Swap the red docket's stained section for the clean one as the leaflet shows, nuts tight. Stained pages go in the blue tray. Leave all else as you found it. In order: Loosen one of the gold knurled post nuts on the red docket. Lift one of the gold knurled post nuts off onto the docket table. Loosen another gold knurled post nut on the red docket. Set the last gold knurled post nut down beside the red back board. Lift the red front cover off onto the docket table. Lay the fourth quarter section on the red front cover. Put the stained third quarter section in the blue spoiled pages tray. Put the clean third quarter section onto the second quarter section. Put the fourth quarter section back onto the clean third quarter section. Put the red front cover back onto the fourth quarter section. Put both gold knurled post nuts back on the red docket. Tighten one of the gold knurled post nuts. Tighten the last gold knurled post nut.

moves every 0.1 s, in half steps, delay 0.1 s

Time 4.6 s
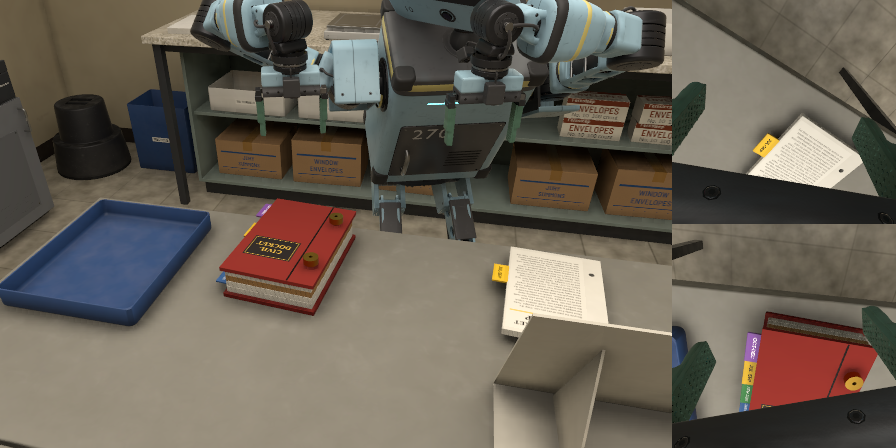C533 R476609511500600499599500511110e430569571 L565606490501600500599500511110e638565512

hold
B502498495
B508494484
B515489468
B521484453
B526479441
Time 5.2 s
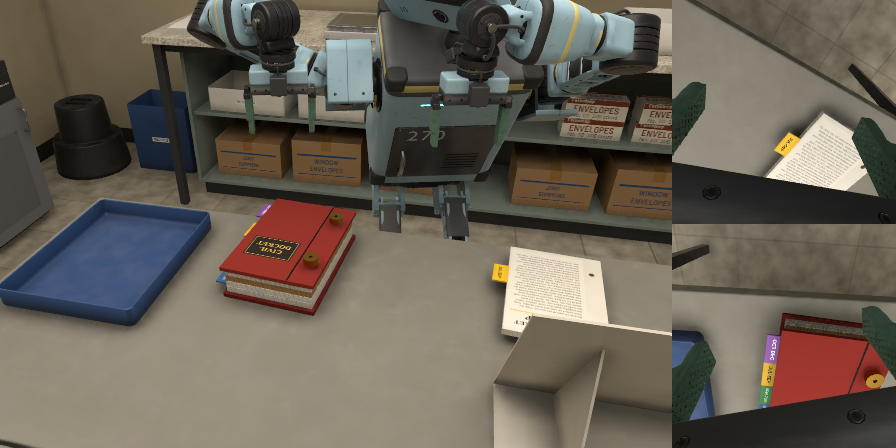C533 R465609513500600499600500502110e425569578 L552606484500600500600500502110e626565499

B530476434
B531475431
B530476433
B528478438
B524481446
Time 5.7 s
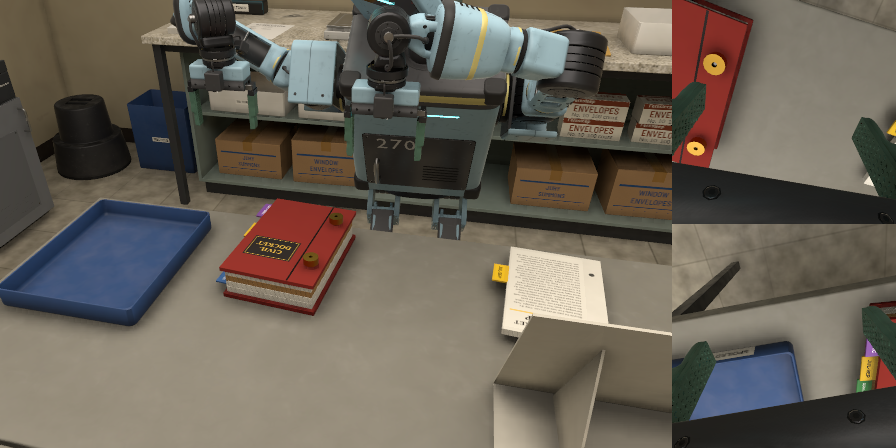C533 R437609523500600499598500479110e414569593 L515606474501600500598499479110e595565475

B518485458
B512491474
B505497490
hold
hold
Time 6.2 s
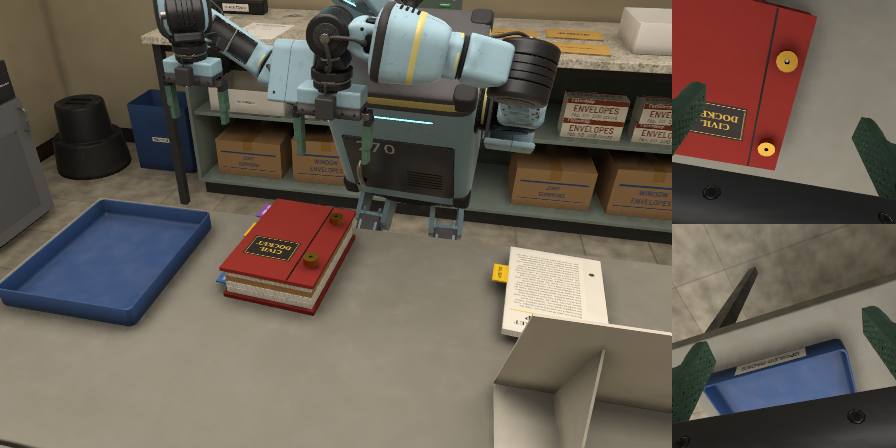C533 R425609530500600499595500469110e408569604 L497606473501600500595499468110e572565463

hold
hold
hold
hold
hold
hold
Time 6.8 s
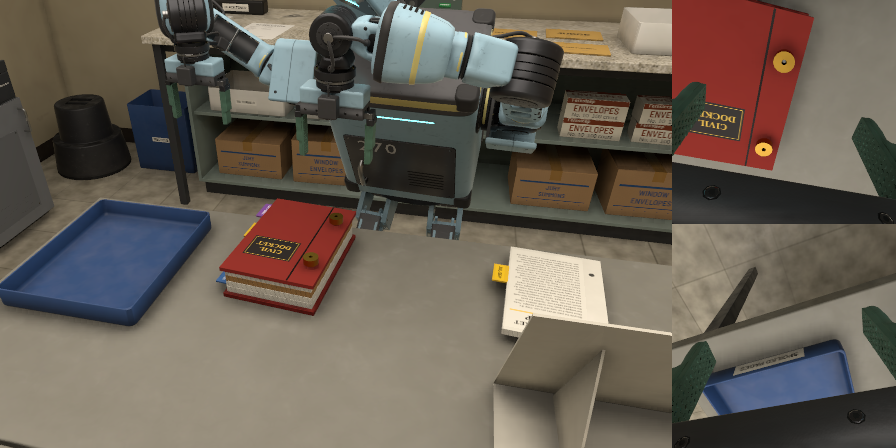C533 R425609530500600499595500469110e409569604 L498606473500600500595500468110e573565463

R497500500500502500500
R494502501498506499500
R492502501497510498500
R489504502498512496500e492520507
R486506502496514495500e489528504
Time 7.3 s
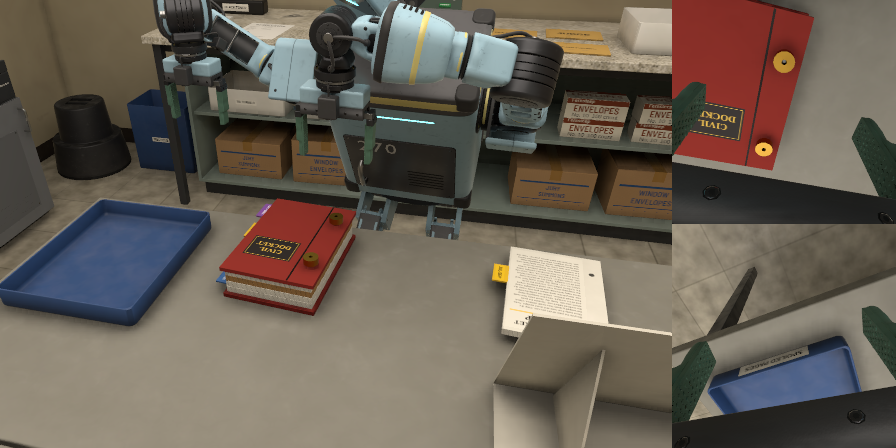C533 R423610530501600498593498463110e408571605 L498606473500600500595500468110e573565463

R484506501495518494500e491530506
R484508501496522492500e490534507
R483510500496524492500e489536502
R481514496497524490500e486540502
R481516496497524490500e485544496
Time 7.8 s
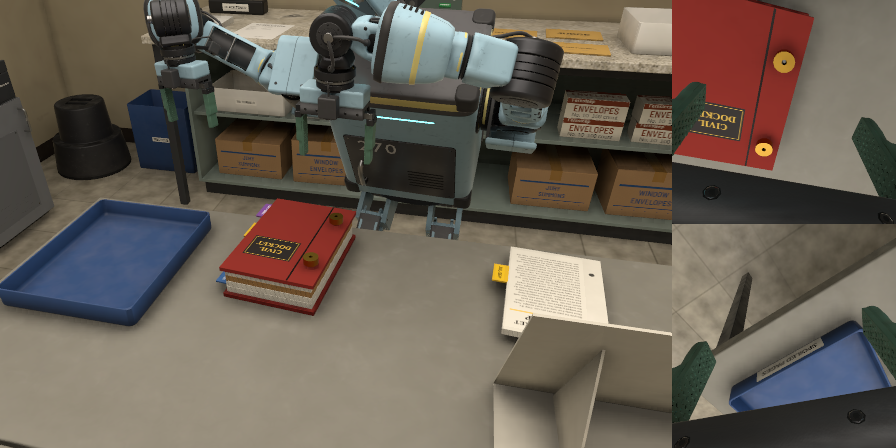C533 R419612530509599493583489445110e405581607 L498606473500600500595500468110e573565463

R483516492499526492500e484546495
R486518489500526490500e484544485
R486518485501526488500e483544482
R487518480503526490500e482544477
R491518476503524492500e482542471
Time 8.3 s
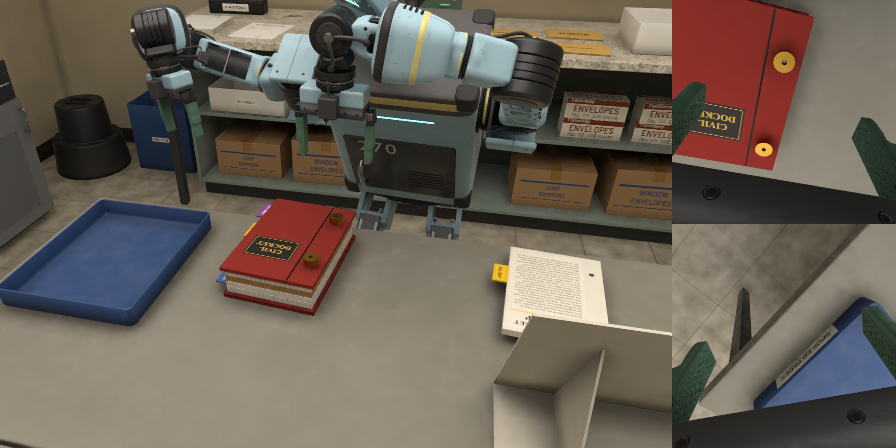C533 R415617527516598490567482428110e401591604 L498606473500600500595500468110e573565463

R493516472503524492500e482538464
R497514470505522494500e483530462
R500512467507522498500e485522456
R501510466508520499500
R501506466507520500500
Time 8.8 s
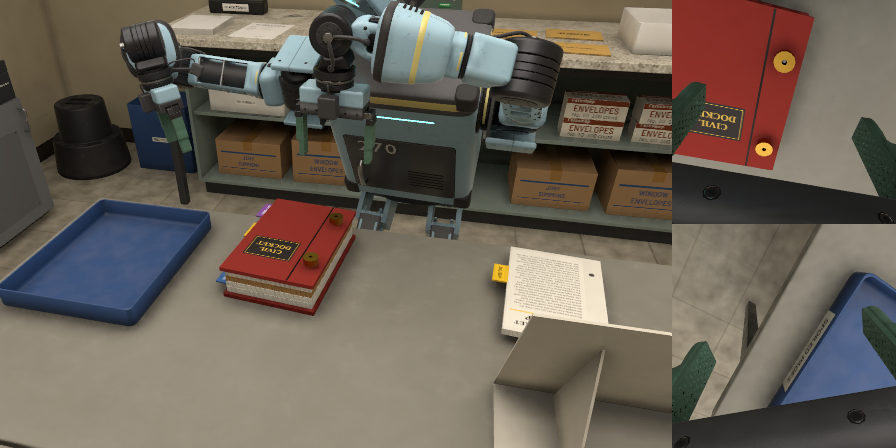C533 R414621519519598491548483414110e397600594 L498606473500600500595499468110e573565463

R500502467508518503500e491504456 Le500502500
R501498468508518506500e494496455
R501494466508520509500e493488452 Le500500500
R502494467507518508500e500486457
R500492473506516509500e499488462
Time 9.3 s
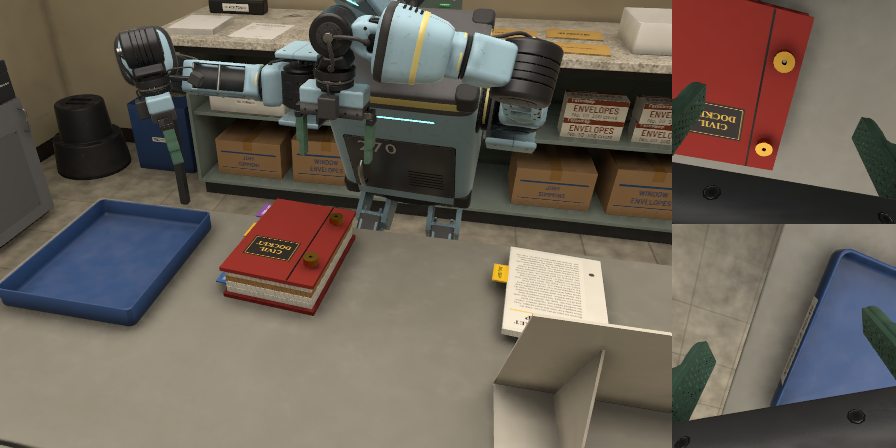C533 R414620510514599495533491406110e394601581 L498606473500600500595499468110e573565463

R500490477506514509500e501484466
R500488480504514511500e500484473
R500488483503512510500e502480477
R498490486504512508500e502484481
R498490489504510508500e502486481
